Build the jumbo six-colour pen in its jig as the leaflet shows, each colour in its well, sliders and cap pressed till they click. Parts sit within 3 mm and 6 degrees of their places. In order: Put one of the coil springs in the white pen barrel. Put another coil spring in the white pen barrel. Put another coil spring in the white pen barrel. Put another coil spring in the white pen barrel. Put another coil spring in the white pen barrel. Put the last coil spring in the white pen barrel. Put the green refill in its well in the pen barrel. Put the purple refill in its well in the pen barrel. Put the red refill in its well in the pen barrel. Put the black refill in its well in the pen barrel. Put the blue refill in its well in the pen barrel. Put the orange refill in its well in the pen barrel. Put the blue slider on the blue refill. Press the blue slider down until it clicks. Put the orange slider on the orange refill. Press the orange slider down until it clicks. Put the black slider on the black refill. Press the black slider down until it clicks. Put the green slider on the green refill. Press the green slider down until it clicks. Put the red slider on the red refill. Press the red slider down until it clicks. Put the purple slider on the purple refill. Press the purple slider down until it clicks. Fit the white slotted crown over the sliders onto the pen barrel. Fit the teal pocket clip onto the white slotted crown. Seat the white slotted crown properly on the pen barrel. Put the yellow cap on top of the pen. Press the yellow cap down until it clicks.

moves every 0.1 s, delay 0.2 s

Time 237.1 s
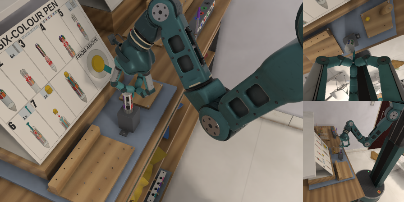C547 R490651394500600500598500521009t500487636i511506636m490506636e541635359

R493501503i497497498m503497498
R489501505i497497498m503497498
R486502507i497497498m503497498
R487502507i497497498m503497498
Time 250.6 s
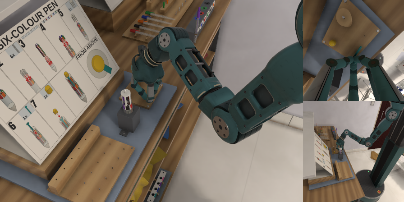C547 R498681418500600500596500471000t500492651i507504652m493504652e548637358

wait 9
Rt500502499i492496496m508496496
hold
R500498500
R500492500e500492500
R500483500e500483500
R500477500e500478500
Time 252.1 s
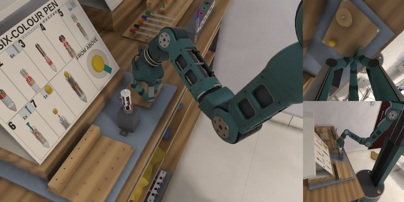C547 R498680418500600500596500471000t500491651i507504652m493504653e548636358

R500473500e499478501
R500474500e499479501
R500479500e500480500
R500481500e500480499
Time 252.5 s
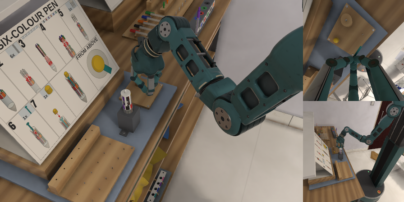C547 R498670419500600500596500471000t500491651i507504652m493504653e548626359

R500481500e500480500
R500482500i492497496m508497495e500480499
R500488500i492497496m508497495e501482498
Ri492497496m508497495
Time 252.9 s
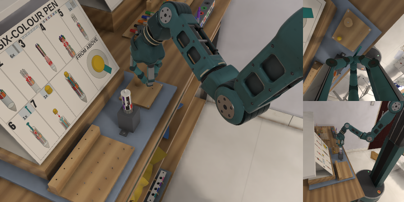C547 R498662418500600500596500471000t500491651i507504652m493504653e548620359

Ri492497496m508497496
Ri492497496m508497496
Ri492497496m508497496
Ri492497496m508497496
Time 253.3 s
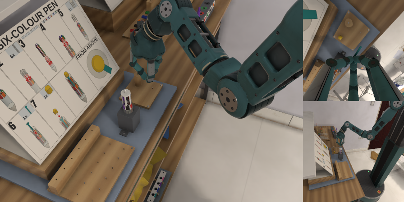C547 R498659418500600500596500471000t500491651i507504652m493504652e548615358

R500500499500499500500i492497496m508497496
R501501496501494499500i492497496m508497496
R503502493501489497500i492497495m508497495
R503503490501485496500i492497495m508497495
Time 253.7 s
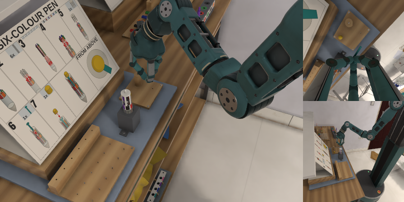C547 R498659418500600500596500472000t500491651i507504652m493504652e548615358

R504504488501482496500i492497496m508497496
R504504488501481496500i492497496m508497496
R504503488501481496500i492497496m508497496
R504503488501481496500i492497496m508497496
